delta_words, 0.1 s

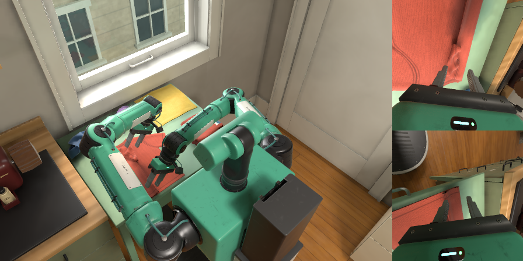R -172 1094 698, -47 79 -40, -60 -61 -51, 45. L -283 1086 902, -46 79 -40, -61 -61 -51, 50. Base. Camera 1912, 0 74 67, 100 -1 0

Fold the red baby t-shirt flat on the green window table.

R right 10 up 7 away 8 tipaway 2 tipright 3 L right 14 up 7 away 10 tipaway 2 tipright 3
